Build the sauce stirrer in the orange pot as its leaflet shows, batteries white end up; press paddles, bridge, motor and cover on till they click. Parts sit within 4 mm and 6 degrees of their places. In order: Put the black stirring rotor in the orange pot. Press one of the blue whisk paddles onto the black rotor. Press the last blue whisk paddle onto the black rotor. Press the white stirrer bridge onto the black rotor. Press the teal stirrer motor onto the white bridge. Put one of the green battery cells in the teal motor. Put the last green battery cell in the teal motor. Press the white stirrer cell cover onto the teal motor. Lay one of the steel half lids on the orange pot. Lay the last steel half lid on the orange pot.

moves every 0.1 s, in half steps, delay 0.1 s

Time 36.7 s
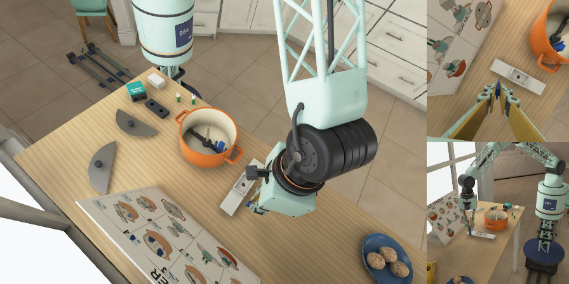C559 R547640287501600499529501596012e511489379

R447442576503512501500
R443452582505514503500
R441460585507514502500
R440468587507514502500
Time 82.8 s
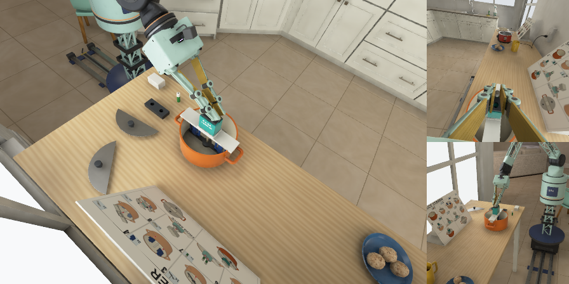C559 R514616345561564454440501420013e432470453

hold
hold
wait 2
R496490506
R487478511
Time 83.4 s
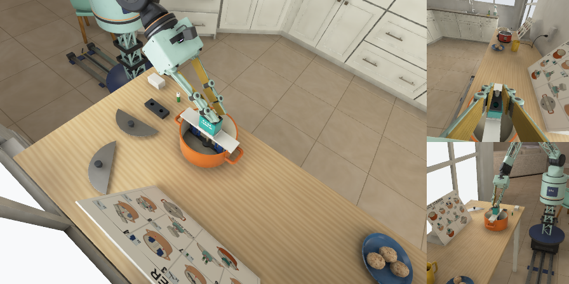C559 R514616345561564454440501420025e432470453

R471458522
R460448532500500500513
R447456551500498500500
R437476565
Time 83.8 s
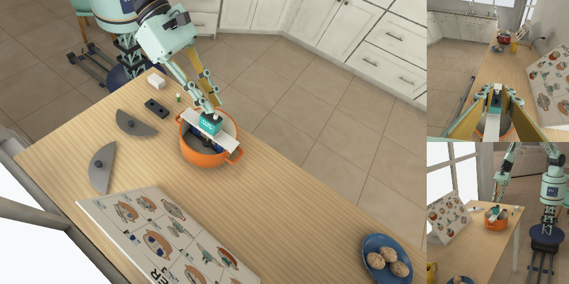C559 R509609349561564453439500421025e428463457

R432504575502496499500
R432522581503494501500
R436536580503492501500
R438542579503492501500
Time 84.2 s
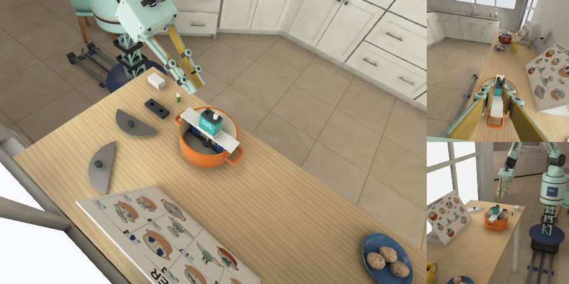C559 R495607364562563454441499420025e421454463

R438548579504492501500
R438550581504492501500
R441552578504492499500
R443554578502492499500
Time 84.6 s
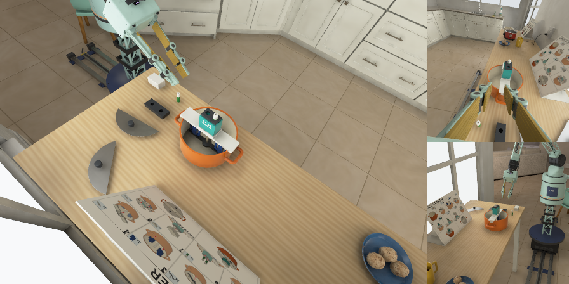C559 R480618383564564457444499417038e413454460

R443560578503492501500
R449564576504492501500
R461566566504494501500
R474568550503494501500
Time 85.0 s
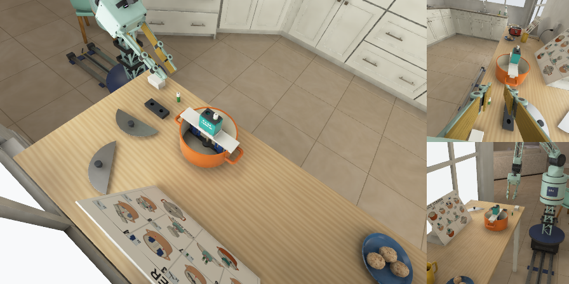C559 R469628397565563459447499415038e409459455

R499564528
R516556505
R522538495
R515518493
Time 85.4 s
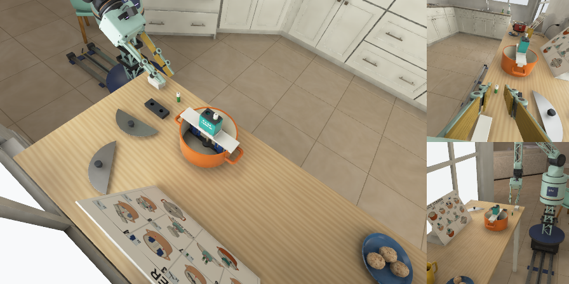C559 R468641404566564461449500414038e410469446

R505508496
hold
hold
hold
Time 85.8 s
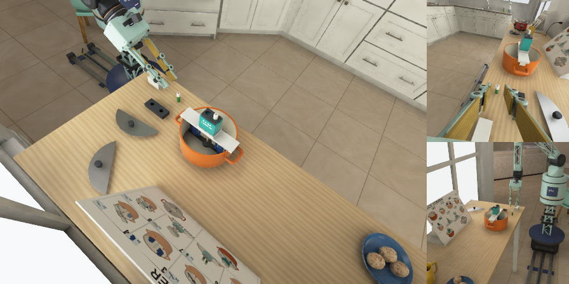C559 R470644403566564461450500414038e412472444

R502500499
hold
hold
hold
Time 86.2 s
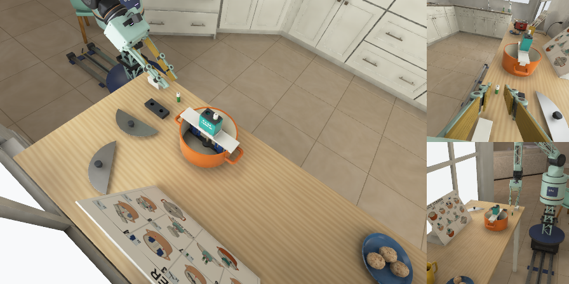C559 R470644403566564461450500414038e412472444

R505506496
R514514491
R527526485
R536532480499498498500
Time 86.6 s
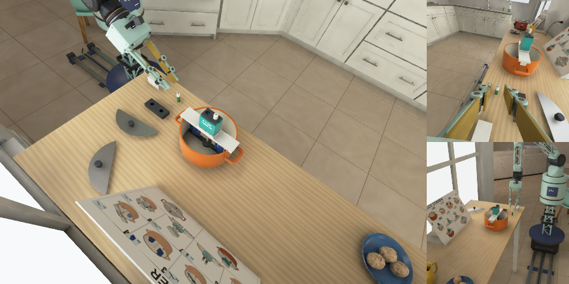C559 R473647401566564462450500414038e414474443

R534532482
R526526483
R518516490500502500500
R513512494
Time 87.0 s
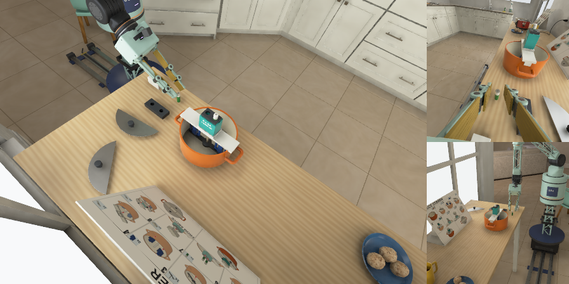C559 R479652398567564462451500413038e418480440

hold
R502500499
hold
R500500500500500500462
hold
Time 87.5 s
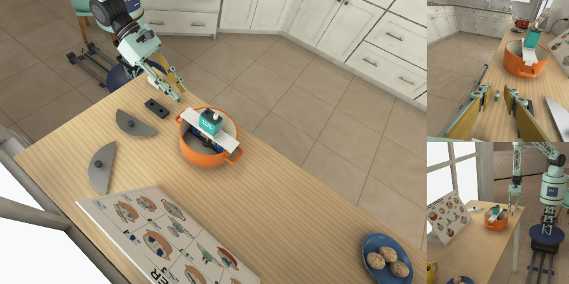C559 R480653397567564462450501413038e420481440

hold
hold
hold
hold
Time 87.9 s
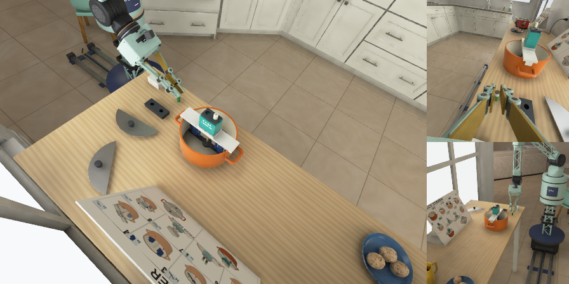C559 R480653397567564462450501413013e420481440

hold
hold
R500486500
R499470498
R504444492
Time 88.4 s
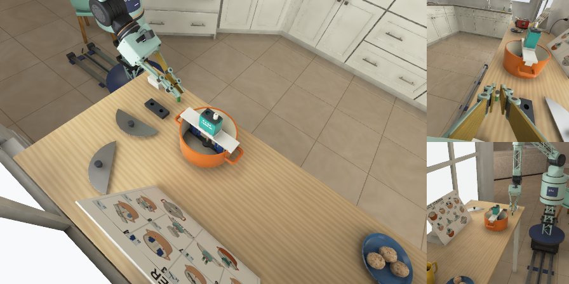C559 R480652397567564462450501413013e420481440

R509424482
R520410466500502500500
R528406451500506500500
R536410438500506500500
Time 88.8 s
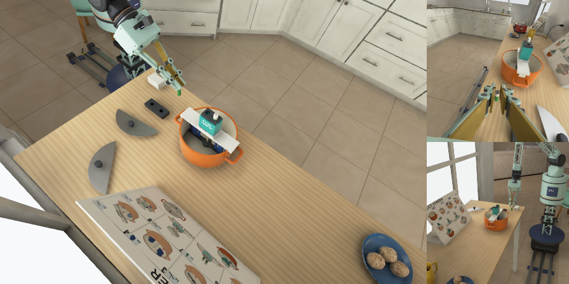C559 R483635392567564461449501414013e419464452

R539414434500506500500
R540418430500508500500
R542422429497508499500
R543424425497508499500
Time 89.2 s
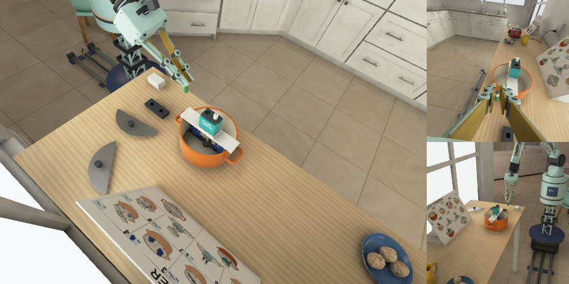C559 R490619380565565460446502416013e419457459

R545426424497508499500
R545430424497508499500
R543436425497506499500
R541452427497506499500
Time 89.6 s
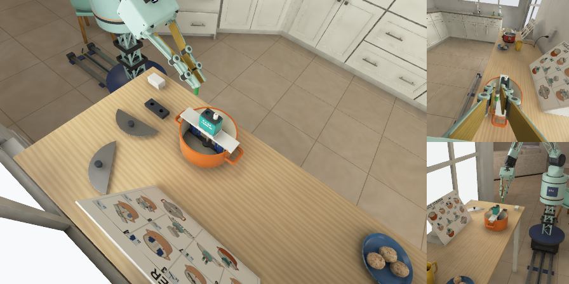C559 R499604364563565457442502418013e422453464

R536476438
R526508458497504497500
R515534476
R508540491
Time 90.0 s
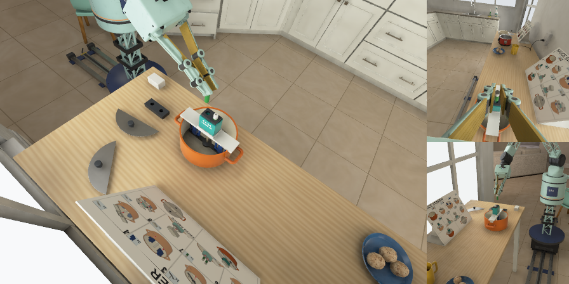C559 R507598351561566456440502420013e425456462

R503530497
R500516500
hold
R499502503
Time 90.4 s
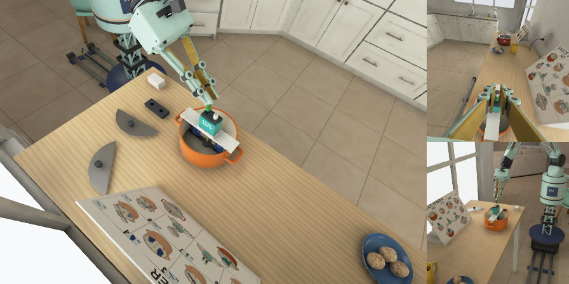C559 R508604350562564454440502420013e426460459

hold
hold
hold
R502510499
R502520499
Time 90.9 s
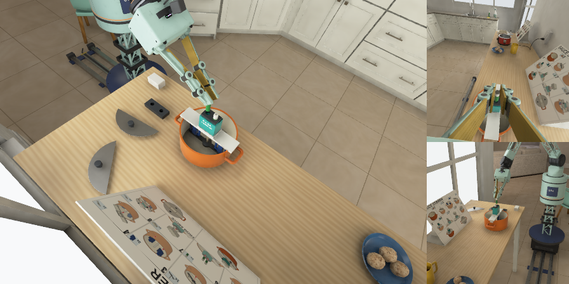C559 R508605350562564455440502420013e426460459

R502526499
R500524500
R500522500
R500524500
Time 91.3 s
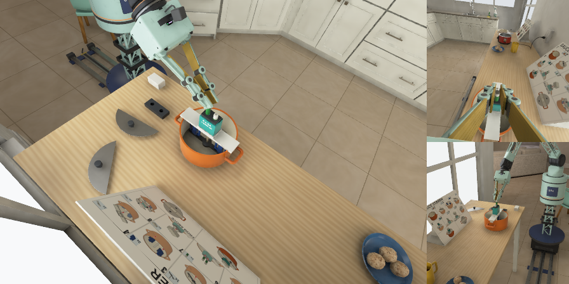C559 R508609350562564455440502420013e428463457

R500524500
R500522500
R500518500
R498516501
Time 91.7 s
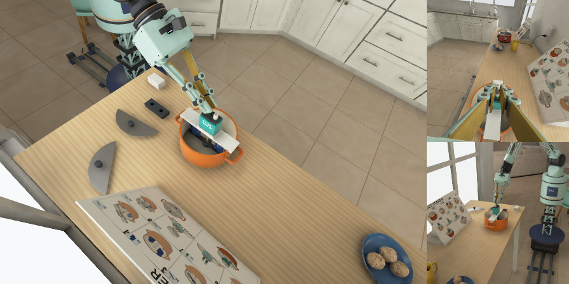C559 R508614350562564455440502420013e428466454

hold
hold
hold
hold
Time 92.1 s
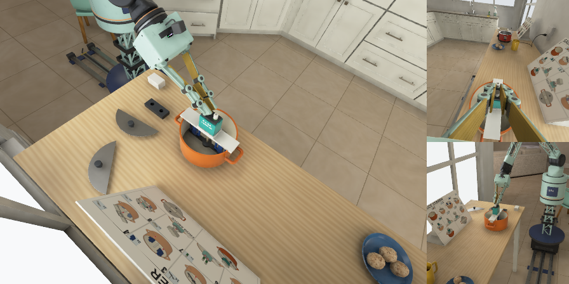C559 R508616350562564454440502420013e429467453

hold
R500502500500500500512
hold
hold
hold
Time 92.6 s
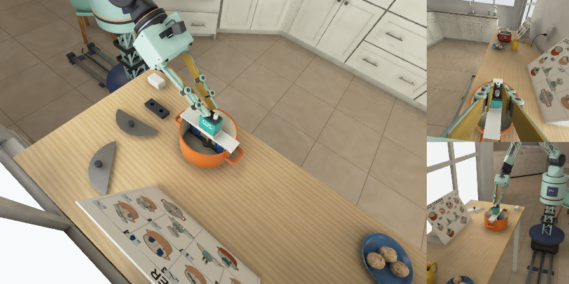C559 R508616350562564454440502420025e429467453

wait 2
R494488506
R485476513
R468456525
R456446538500502500540
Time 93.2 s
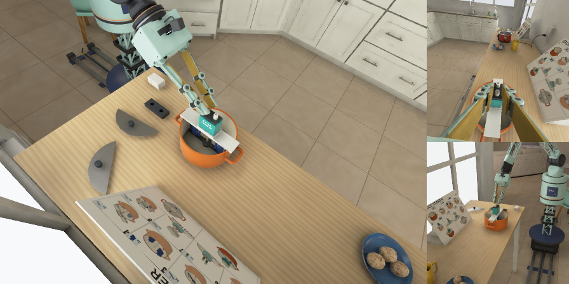C559 R505613352562564454439502420025e426463457

R440456560503502501540
R431480578505500503540
R426508583505498503539
R428522587503498503500
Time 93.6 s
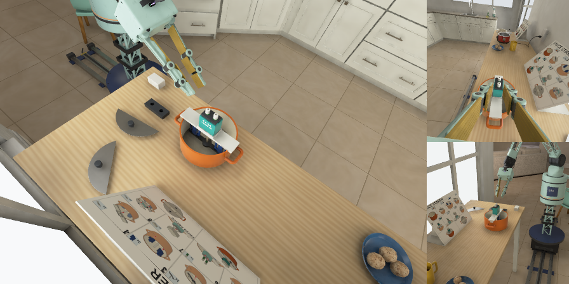C559 R494606362561564453438502421039e420453464

R431532590504496505500
R431538590
R432542588506498504500
R434544587506498506500
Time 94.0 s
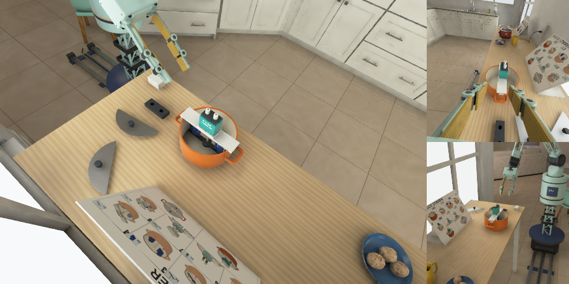C559 R479611381560566454439501421066e413448467

R434546587506498506500
R432548588506500506500
R434550587507500508500
R436550586506498511500
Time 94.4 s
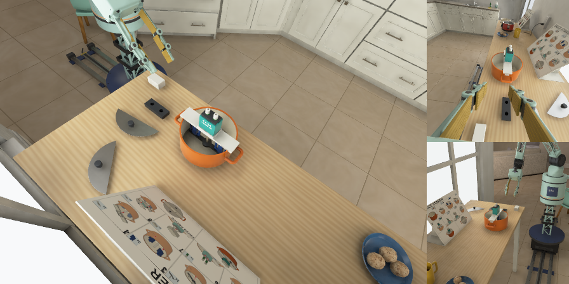C559 R462621401557569455438500422066e407448465

R438554586506500511500
R439560583508500510500
R445564577509500510500
R457568567511500509500
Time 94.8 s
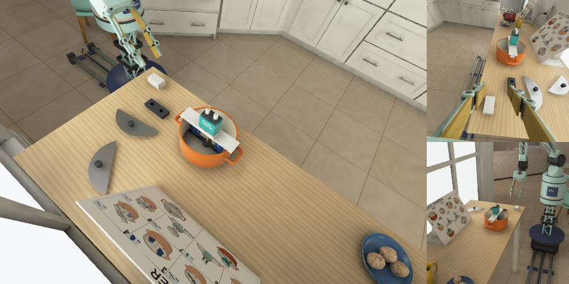C559 R451631417553573456438498422066e405451461

R478572543511498507500
R497566518508496506500
R508548499
R511526496505498503500
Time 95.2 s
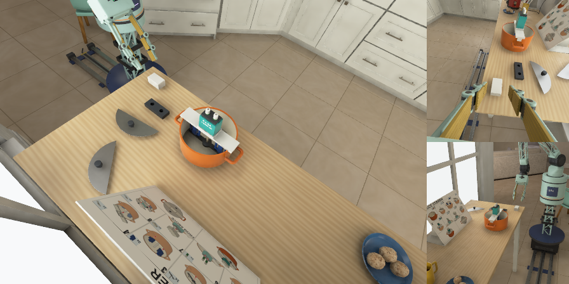C559 R445645426550577461439499421066e405462451

R507512496
hold
hold
hold
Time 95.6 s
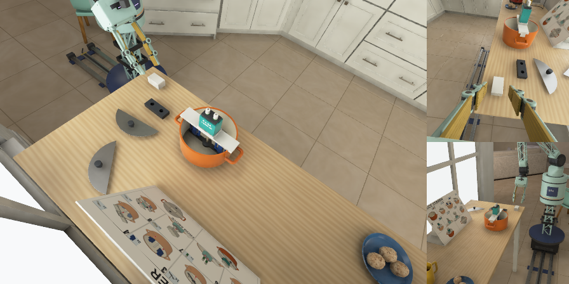C559 R447648425550578463439501421066e406464449

hold
R505508496
R512518492
R520534485
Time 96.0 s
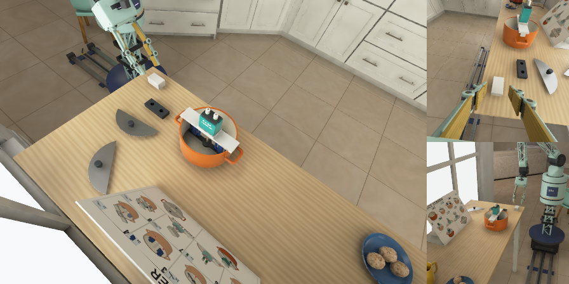C559 R447649425549579463439501421066e407464449

R525540481499502503500
R525540481
R520532485498500501500
R513522489
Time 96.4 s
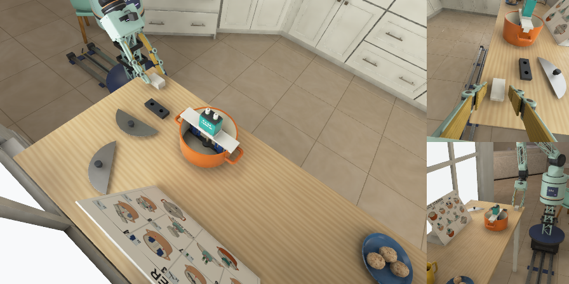C559 R452657421548579462439500421066e413472445

R508514493
R504506499
hold
hold
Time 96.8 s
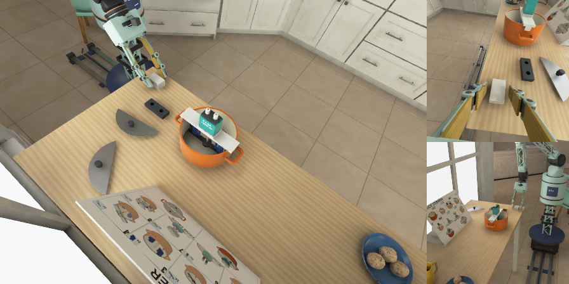C559 R454660420549579462439500421066e415476442

R500500500500500500460
R500500500500500500460
R500500500500500500460
R500500500500500500460
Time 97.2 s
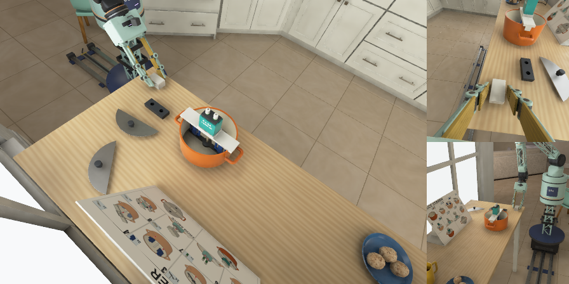C559 R454660420549579462439500421047e415476442

R500500500500500500460
hold
hold
hold
R500486500
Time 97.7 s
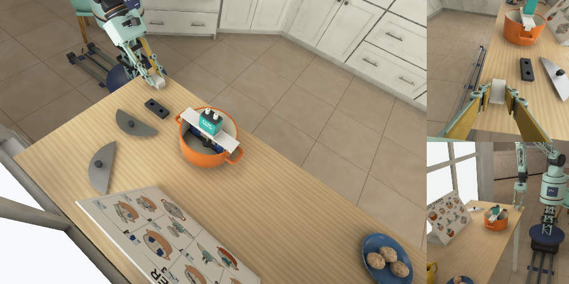C559 R454660420549579462439500421039e415476442

R501468497
R509442489
R521424474
R534416457
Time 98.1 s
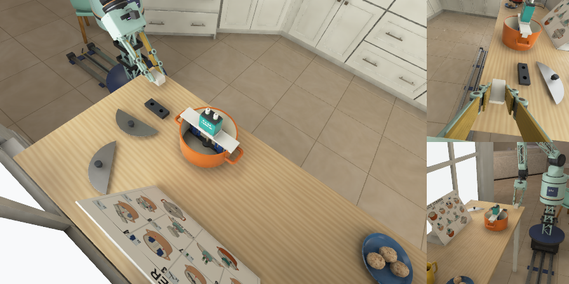C559 R455651418549578462439500421039e414469447

R547418438
R556426427
R559430424
R559434424
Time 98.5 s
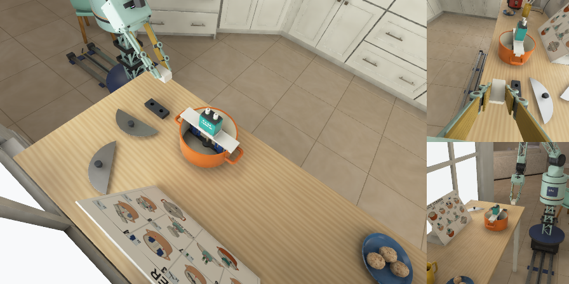C559 R465635405548579463439500420039e416454461

R561436423
R562440421
R564440418
R564442418
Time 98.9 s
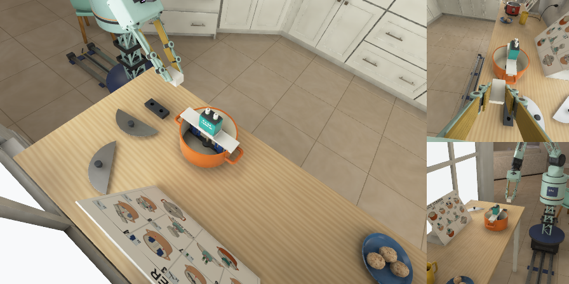C559 R480620387548580463439500420039e420448469

R564442418
R562446421
R561450423
R561454423
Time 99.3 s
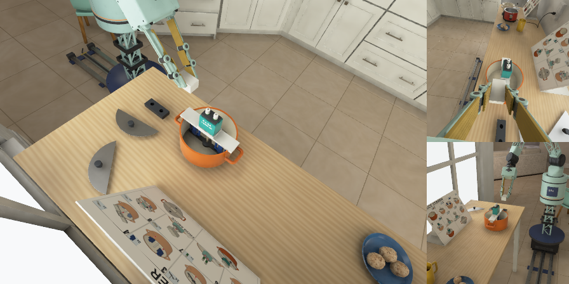C559 R492610372548580463439500420039e423449469

R560454421
R561462423
R562476425
R551500437
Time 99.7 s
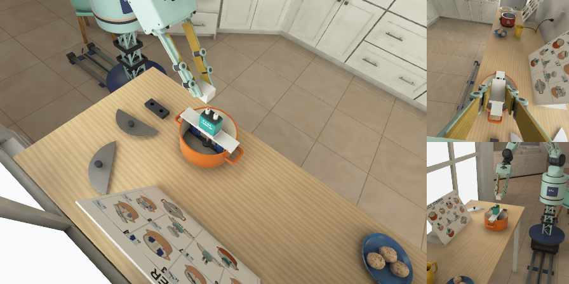C559 R505602354548580464439500420039e429455465

R536528457
R522536476
R508532493
R500518500
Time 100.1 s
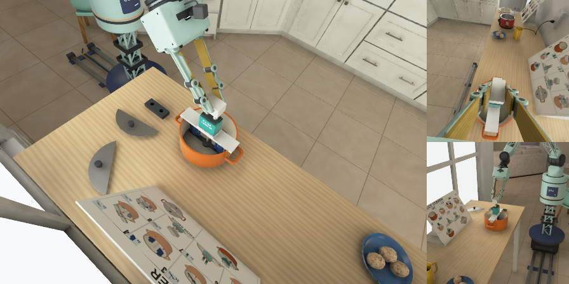C559 R511607348548579463439500421039e432462460

R499512503
hold
hold
hold
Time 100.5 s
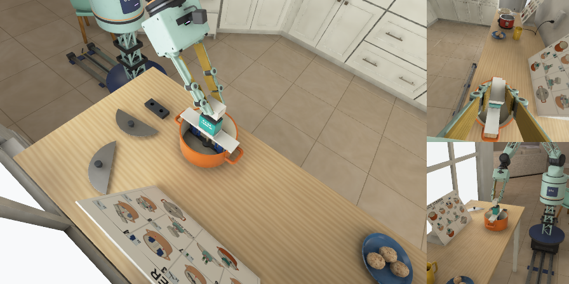C559 R511609348549579462439500421039e433463459

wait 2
R501506502499500503500
R503512501497500505500
R504514501498500507500
R504514501496500508500
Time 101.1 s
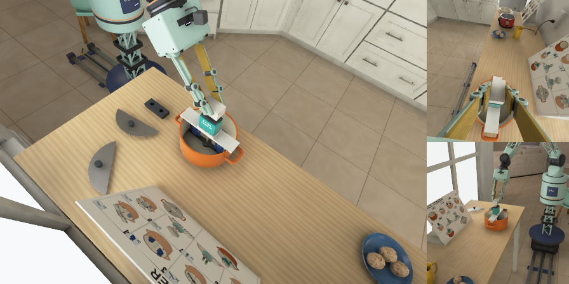C559 R511610348548579462439498421039e433463459

R503512503497500509500
R505510503496500512500
R503508501495502510500
R503508501496502508500
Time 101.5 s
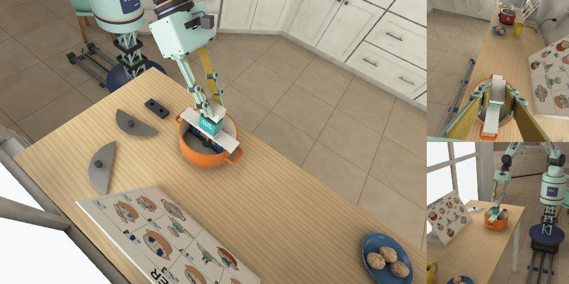C559 R512613348543581460440492420039e437464460

R500506500
R501506502
R498504501
R494502500
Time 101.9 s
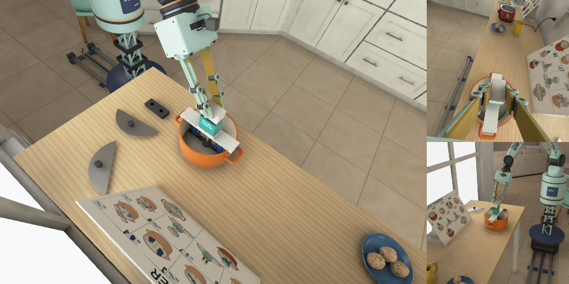C559 R512614348540582458440489421039e439465460

R491502499503500495500
R491504499504500488500
R492506501508498485500
R494506500508498485500
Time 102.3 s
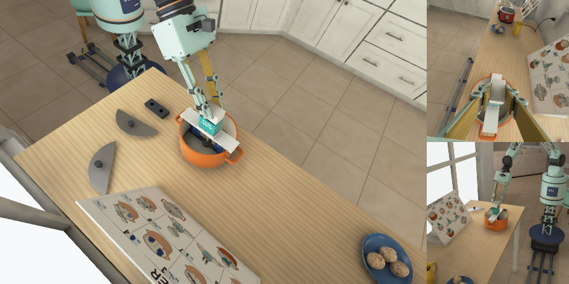C559 R511615348543581459439493421039e437465459

R496506499
R500508500
R501510502
R498510501
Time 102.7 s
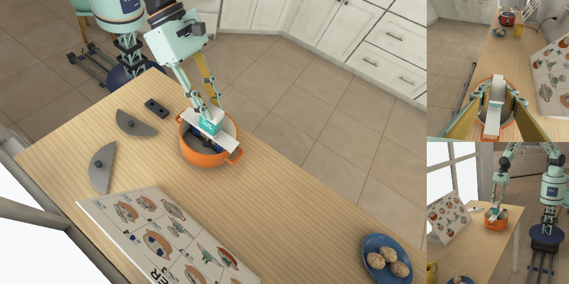C559 R511616348549579462439500420039e434467456

R498506501
hold
hold
R500510500
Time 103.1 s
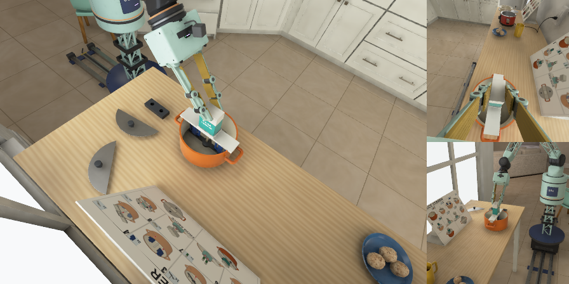C559 R511616348549579462440499420039e434467456

R500516500
R498522501
R498526501
R498526501
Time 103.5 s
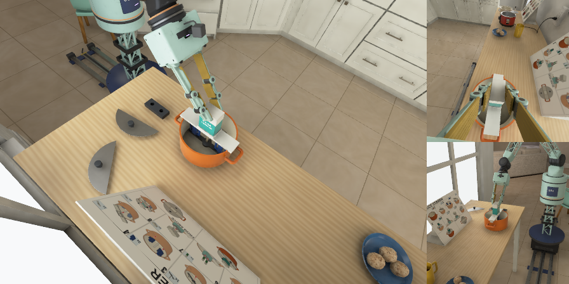C559 R511617348549578462439499420039e434467456

hold
hold
R501518502
R499508503
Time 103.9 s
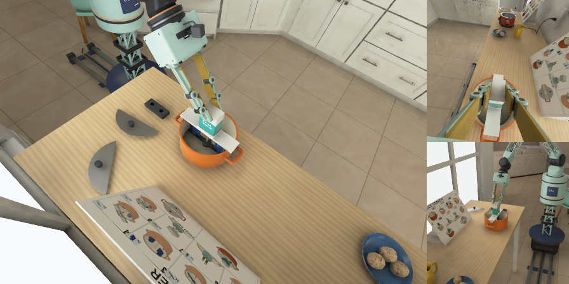C559 R511617348550578462440499420039e434467455

R498504501
R498500501
hold
R499500503501500502515
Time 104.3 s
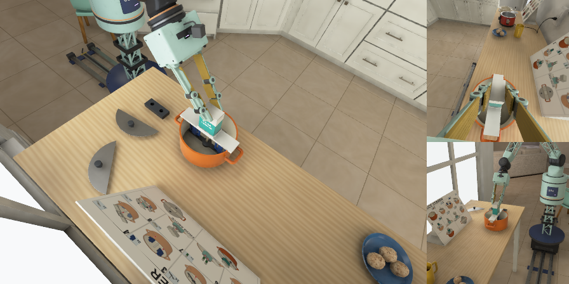C559 R511617348549578462440499420039e434467456

hold
hold
hold
R500500500
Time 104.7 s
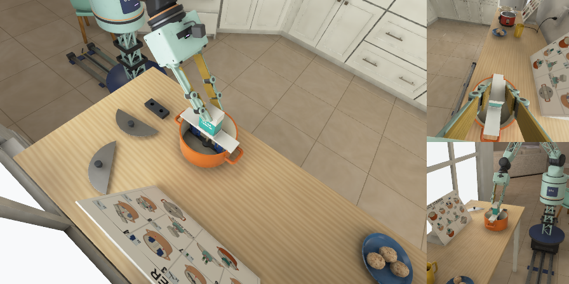C559 R510617348549578462440499420054e434467456

hold
hold
hold
R495490504
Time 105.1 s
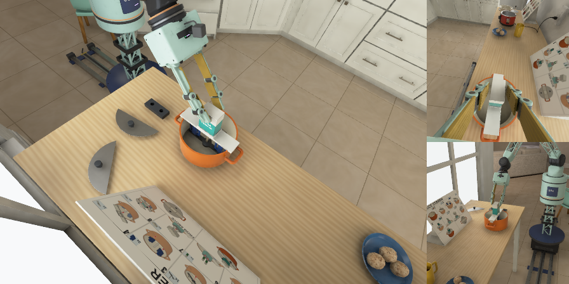C559 R510617348549579462440499420054e434467456

R489476510
R478452518
R465438522500500500494
R443448525502498499500
